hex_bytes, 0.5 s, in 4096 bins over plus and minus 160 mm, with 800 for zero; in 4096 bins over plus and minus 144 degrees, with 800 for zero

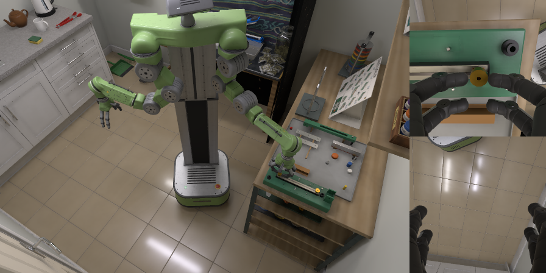R -608 1197 1105, 0 100 0, -29 0 -96, 126, tips 18 -74 147, 18 74 147, -18 74 147, -18 -74 147. L 364 1262 738, 0 100 0, -84 0 54, 22, tips 18 19 130, 18 -19 130, -18 -19 131, -18 19 130. Base. Camera 1341, -3 79 62, 100 4 0

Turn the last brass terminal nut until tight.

8008008008008008000008008008008008008008008008008008008008408AC7FE7FF80356AD35800800800800800800800800800800800800800800800
